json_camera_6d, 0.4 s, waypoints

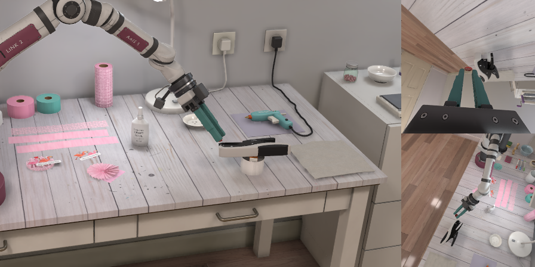R 46 3 1699, 58 80 13, 29 -36 89, 19. Camera 889, 5 -89 -45
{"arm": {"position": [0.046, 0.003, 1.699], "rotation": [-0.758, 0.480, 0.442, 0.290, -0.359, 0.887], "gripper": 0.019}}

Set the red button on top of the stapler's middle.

{"arm": {"position": [0.121, -0.012, 1.717], "rotation": [-0.769, 0.583, 0.260, 0.015, -0.391, 0.920], "gripper": 0.000}}
